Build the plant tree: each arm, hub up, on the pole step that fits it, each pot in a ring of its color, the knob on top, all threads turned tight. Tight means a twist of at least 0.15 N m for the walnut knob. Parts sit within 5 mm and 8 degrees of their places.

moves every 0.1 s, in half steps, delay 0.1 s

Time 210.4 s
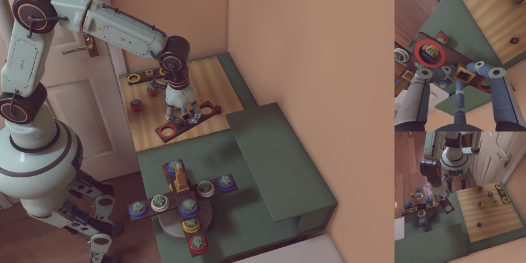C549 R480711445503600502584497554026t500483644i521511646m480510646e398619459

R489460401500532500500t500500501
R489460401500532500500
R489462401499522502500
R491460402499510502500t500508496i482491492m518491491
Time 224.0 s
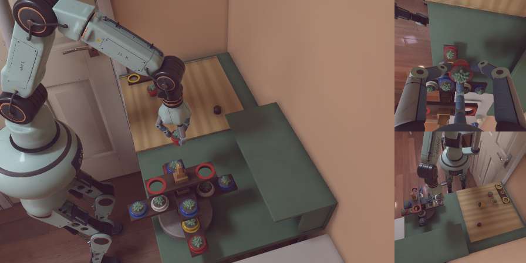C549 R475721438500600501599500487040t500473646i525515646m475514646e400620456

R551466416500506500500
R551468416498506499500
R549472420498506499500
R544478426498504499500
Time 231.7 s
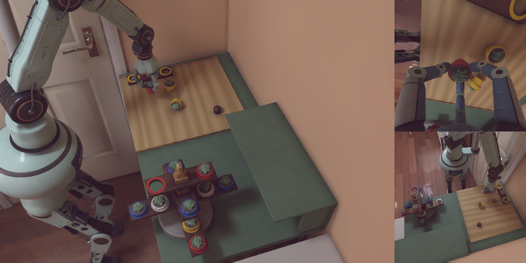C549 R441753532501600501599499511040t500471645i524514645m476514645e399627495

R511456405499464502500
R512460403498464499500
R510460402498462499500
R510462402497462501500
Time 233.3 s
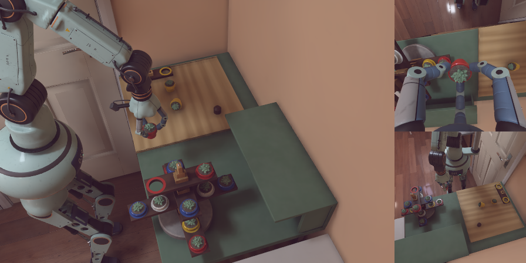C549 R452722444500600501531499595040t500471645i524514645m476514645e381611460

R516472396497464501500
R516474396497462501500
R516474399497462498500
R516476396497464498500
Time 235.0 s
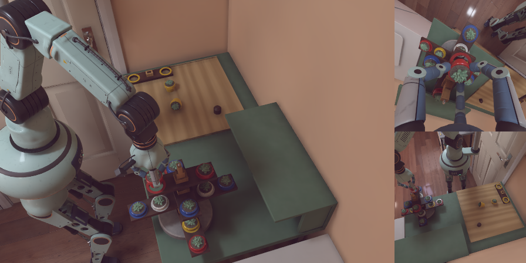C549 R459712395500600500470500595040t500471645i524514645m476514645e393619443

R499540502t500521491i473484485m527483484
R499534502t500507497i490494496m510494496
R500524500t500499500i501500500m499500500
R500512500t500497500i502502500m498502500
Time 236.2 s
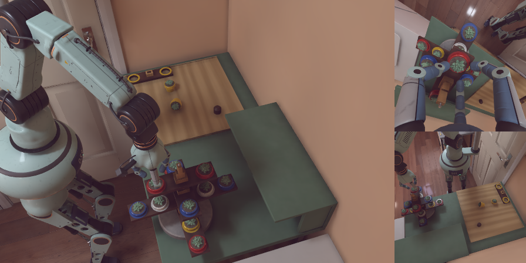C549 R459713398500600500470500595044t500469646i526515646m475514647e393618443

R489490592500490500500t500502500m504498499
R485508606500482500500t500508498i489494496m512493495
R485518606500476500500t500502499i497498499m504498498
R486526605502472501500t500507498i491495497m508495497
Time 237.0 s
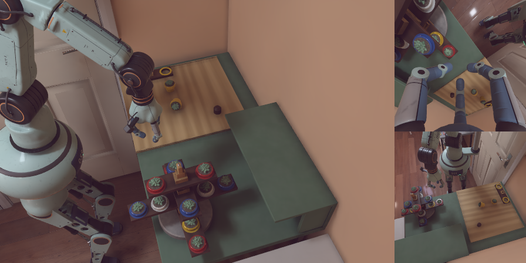C549 R453718440500600499441500580035t500474646i521512647m478512646e381611459

R488536606503470499500i501501500
R486536605502472501500
R486538605502472501500
R486538605503470499500
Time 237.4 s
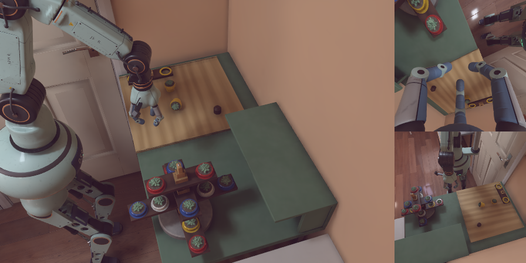C549 R450726463499600499424500565038t500473647i523514647m477513647e380611463

R487536603503470499500
R486536605503470499500
R488536606503470499500
R489534604503472499500
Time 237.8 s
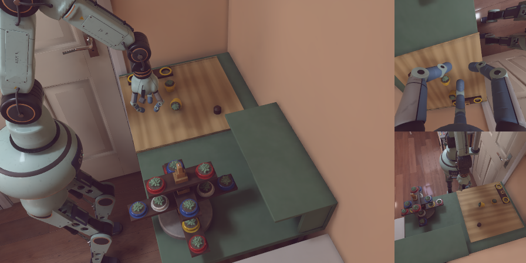C549 R447734486500600499412500547038t500473647i523514647m477513647e384612468

R488534606502472501500
R489534604502470501500
R488534606503470499500
R488532606503472499500
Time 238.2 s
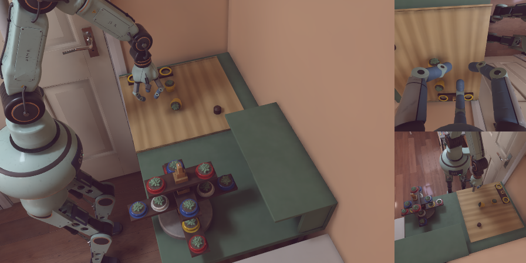C549 R443741508500600499403500526038t500473647i523514647m477513647e390616477

R487532603502472501500
R488532606502470501500
R488530608503470499500
R488530606503472499500
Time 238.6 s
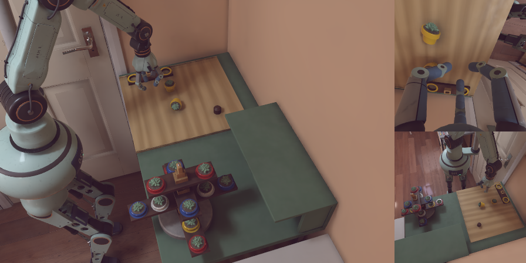C549 R440749534500600499400500501038t500473647i523514647m477513647e396624493

R488530606503470499500
R489530607502470501500
R489528607500472500500
R489528604501476498500
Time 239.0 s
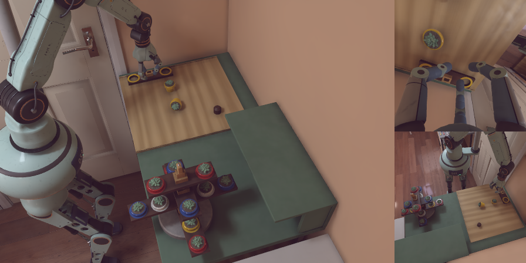C549 R437754554499600499402499482038t500473647i523514647m477513647e398630504

R488526597503484499500
R491522575503492499500
R493516548
R498508522
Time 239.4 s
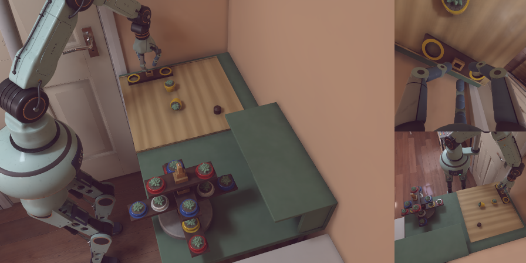C549 R435759573500600499404500471038t500473647i523514647m477513647e399640517

R501502506502500501500
hold
hold
hold
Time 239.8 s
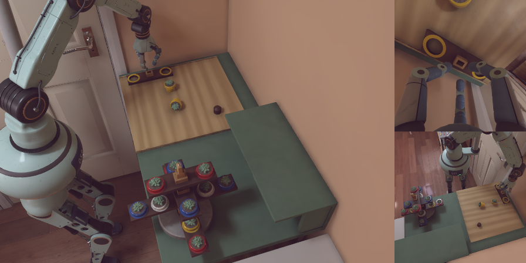C549 R435760574500600500404500471038t500473647i523514647m477513647e399641518

R500516500
R500532500500502500500
R500542500
R502542501t500505500i495497500m505498500
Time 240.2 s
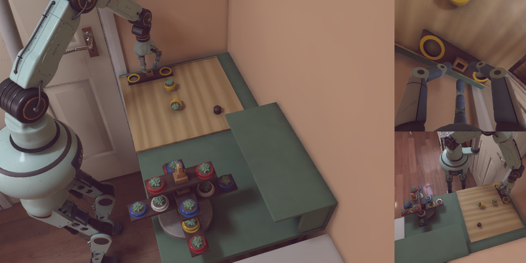C549 R435764574500600500404500472038t500473647i523514647m477513647e400643519

R501536498
R501524498t500505500i495497500m505497500
R500512500t500505500i495497500m505497500
R500504500t500505500i499499500m501500500
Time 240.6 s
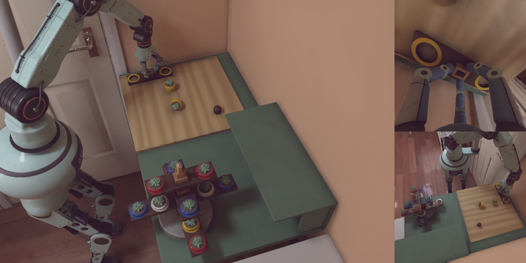C549 R435771574500600500404500472028t500478647i519511647m480511647e402647522

Rt500503499i495497498m505498498
Rt500508496i487493493m512493494
Rt500512493i480490489m519489489
Rt500513493i479490488m520489488
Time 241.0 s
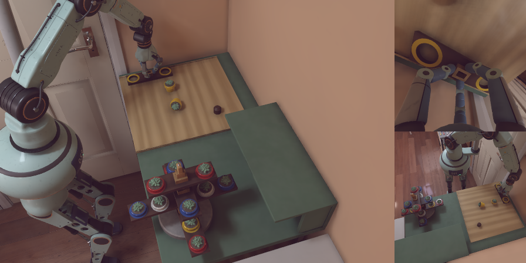C549 R435771574500600500404500472023t500482646i518509646m481509647e402648522

Ri480492489m520492489
Rt500510495
R500496500m520494491
R500484500
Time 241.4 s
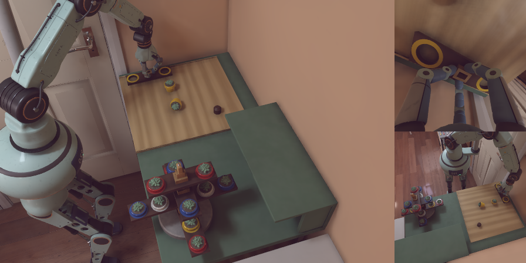C549 R435771574500600500404500472020t500484645i517508646m482507646e402648522

R500470496i480493490m521494490
R504458479500502500500
R508450460500506500500
R515444436500514500500t500509496i479494489m521494489
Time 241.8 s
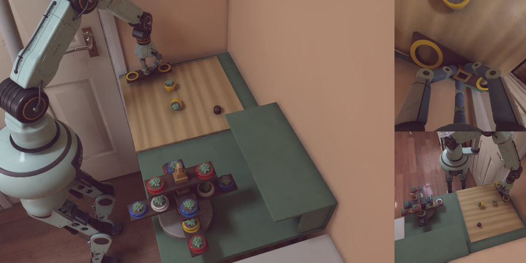C549 R436763570500600500403500474020t500484644i517508646m482508646e400641517

R517444421500522500500
R519444410500526500500
R520446409499526502500t500508496i479494489m522495489
R520448409499526502500
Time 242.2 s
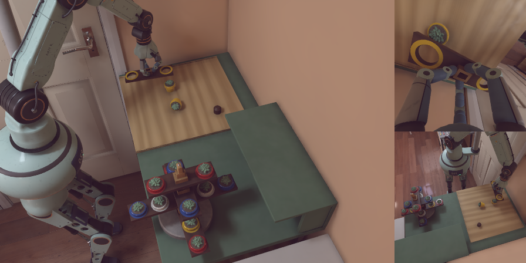C549 R439752554500600501401500490020t500485644i517508646m482508646e399632506

R520452409499526502500
R521454407499526502500
R522454405499526502500t500507497i478495489m521495490
R522454405500526500500
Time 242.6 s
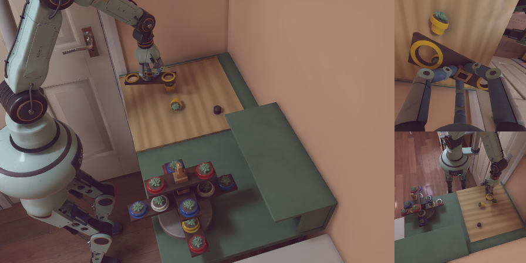C549 R444742534499600502400499509020t500485644i517508646m482509646e395622492

R522454405498526499500
R522456405497526501500t500506497m522495489
R522458405499526502500i478495489
R522458405499526502500
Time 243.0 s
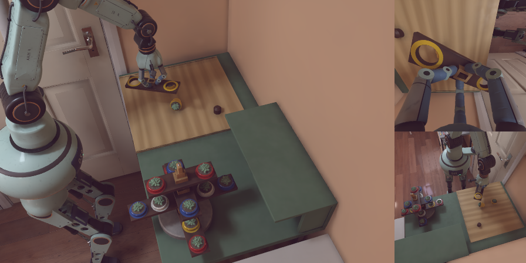C549 R449732513500600502404499529020t500485644i517509646m482509646e390616479

R524458402499526502500
R523458403497526501500m522496489
R523460403497526501500t500505498
R524460402499526502500i478496489
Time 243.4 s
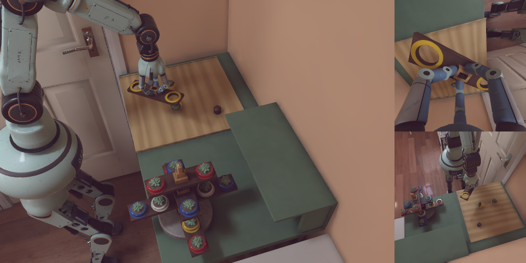C549 R454722492499600502412498547020t500485644i517509646m482509646e385613471

R526462403500526500500
R526462403498526499500i477496489
R526462403497526501500m523496489
R526464403499526502500t500504498
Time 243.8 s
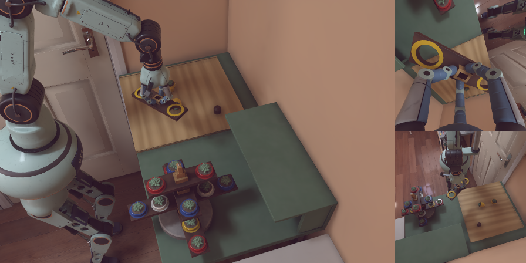C549 R459713468500600503425498566020t500485645i517509646m482509646e382612464

R526464403499526502500
R525464400499526502500
R524466402499526502500
R526466403497526501500
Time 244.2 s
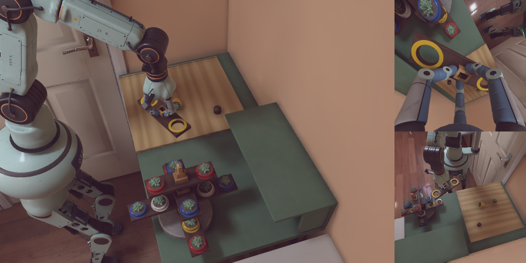C549 R464706449499600504437497578021t500485645i517509646m482509646e384612461

R527466401497526501500
R524468402499526502500t500503499
R525470400499526502500
R527472401499526502500
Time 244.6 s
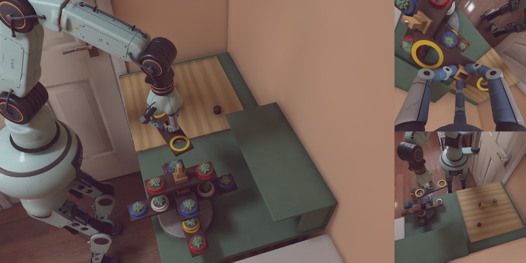C549 R470699428499600504454496589021t500484645i517509646m482509646e390615455

R526474403500526500500i477496488
R524478406498518499500
R522484412498510499500
R517494432
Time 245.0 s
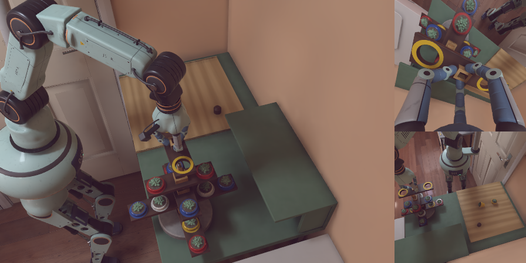C549 R476693405499600504470496595021t500484645i517509646m482509646e400622443

R512504455
R506504480
hold
hold
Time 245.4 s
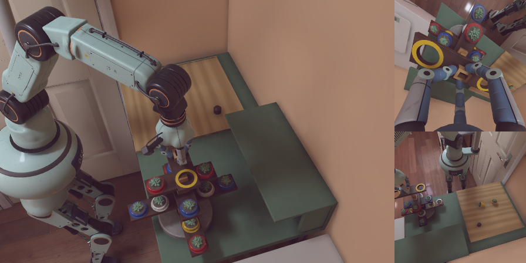C549 R478693398499600504470496595021t500484645i517509646m482509646e403625440

hold
R500500500
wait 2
R499516502499502502500
R496534502
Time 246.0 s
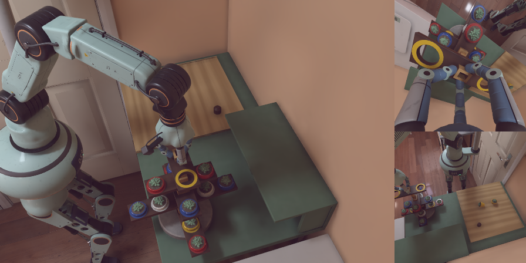C549 R478693398499600503470497595021t500484645i517509646m482509646e403625440

R496538502
R499530502
R500524500
R500518500
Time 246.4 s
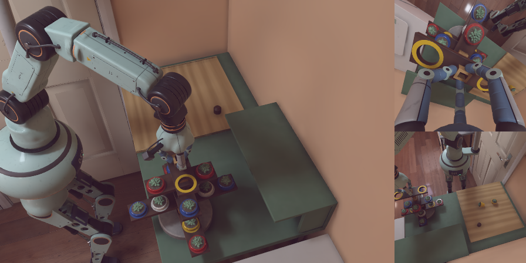C549 R477701399499600503471497596021t500484645i517509646m482509646e404626440

hold
hold
hold
hold
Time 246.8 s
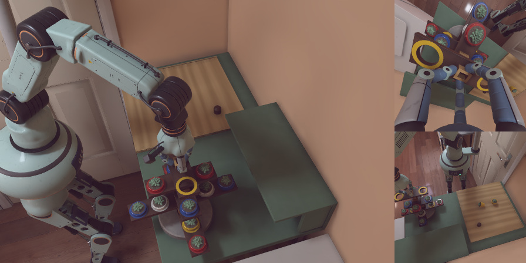C549 R477703399499600503471497596021t500484645i517509646m482509646e404626440

Rt500503499
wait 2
R500512500
R498526499
R498528499
R498522499t500502499i482497492m518497492
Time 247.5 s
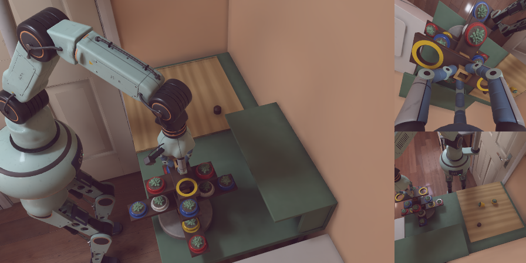C549 R477706399499600503471497596021t500484645i517509646m482509646e404626440

R498514499t500501500i494499498m507499498
Rt500499500i501501500m499500500
Rt500497500i503502500m498501500
Rt500495500i504502500m497502500
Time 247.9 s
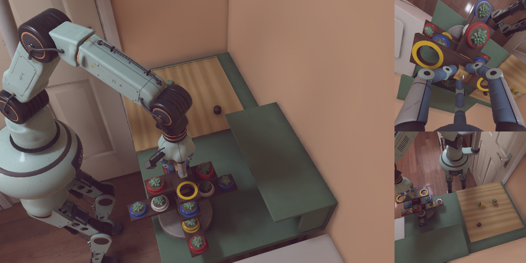C549 R477709399499600503471497596023t500484645i518509646m481510646e405626439

Rt500490501i508505500m494505500
Rt500491501i506504500m493506500
Rt500493501m497503500
Rt500495501
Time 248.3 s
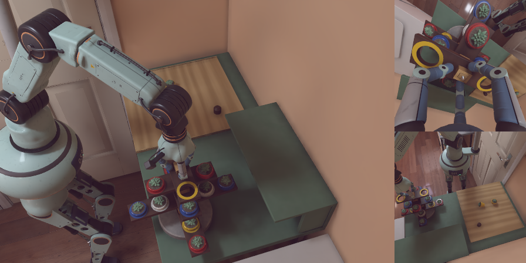C549 R477709399499600503471497596038t500475646i524513646m475514647e405626439

hold
hold
Rt500497500
Rm501500500
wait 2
R502482501t500500501
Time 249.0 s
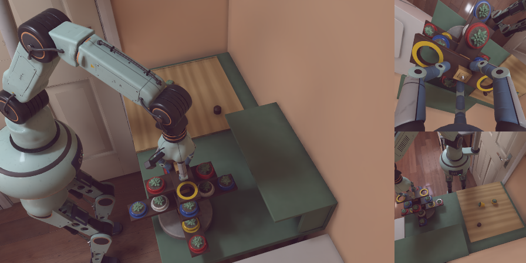C549 R477709399499600503471497596043t500469646i525514646m475515646e405626439

R501460503t500492500i506504500m493504500
R499440509506506499500t500490500i509506500m490505500
R497432519512514500500t500492500
R494444546516520501500t500497500
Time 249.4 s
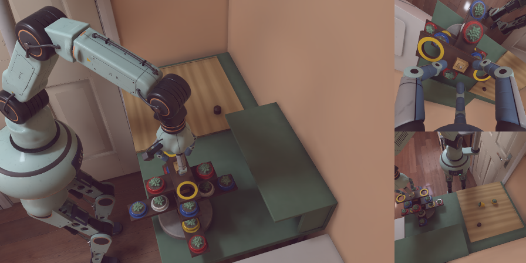C549 R477697401499600507476493597061t500460647i533519646m467519647e403625440

R492464576521526501500
R489484595524528503500
R489502600526528504500
R489516600526528504500
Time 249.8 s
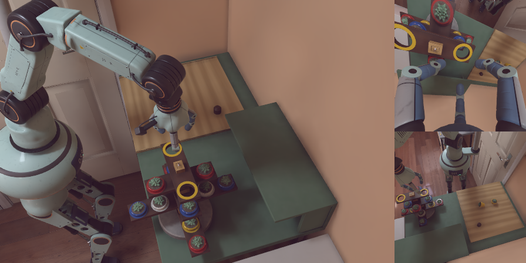C549 R475692417500598520493480598064t500460647i534520646m465520647e399621444

R491526601526528507500
R489532600526528507500
R489538595525528509500
R491544593527526510500
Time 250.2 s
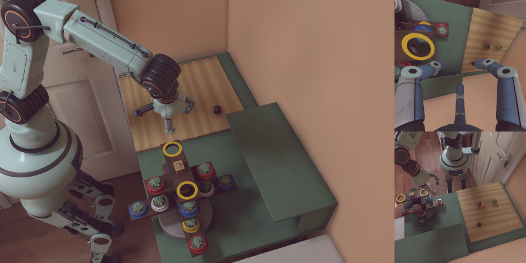C549 R472699442502592540517461590064t500460647i534520646m465520647e395618450

R492548592526526512500
R493550590526526512500
R491556589526526512500
R492560587526524514500
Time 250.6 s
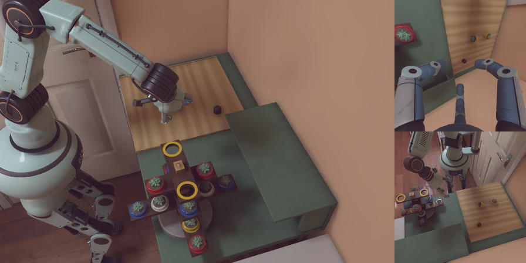C549 R471708460503584554535449578064t500460647i534520646m465520647e395618452

R493564586525524516500
R493568583527524517500
R492570580527522517500
R491572577526522519500
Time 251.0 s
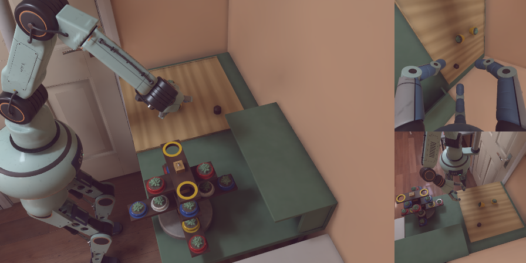C549 R469723481504571570556440557064t500460647i534520646m465520647e403622454

R492576576526520519500
R495578572526518519500
R494584570525518520500
R493586564524518522500
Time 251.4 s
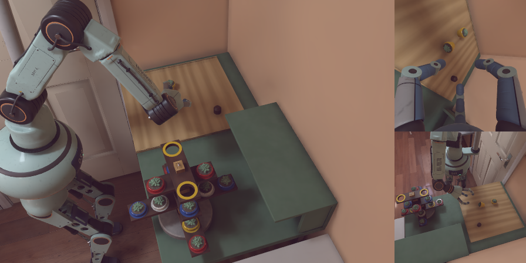C549 R468737495505559580570441539064t500460647i534520646m465520647e412629455

R493590560526518523500
R494594551527516522500
R496592540525512520500
R497576524518510516500
